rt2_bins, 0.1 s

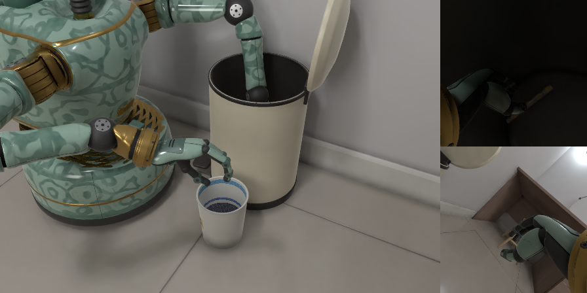R 458 -158 350, 52 23 -82, 77 30 57, 30, tips 13 18 104, 18 61 105, 3 60 106. L 419 162 90, -4 11 -99, -69 72 11, 32, tips 13 -17 105, 18 -61 106, 4 -62 105. Camera 710 -597 839, -37 67 -64, 88 48 0

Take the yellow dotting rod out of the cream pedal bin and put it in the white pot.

0 128 128 128 128 128 128 160 128 128 128 128 128 128 128 128 128 127 127 123 128 128 127 155 128 128 128 128 128 128 128 128 128
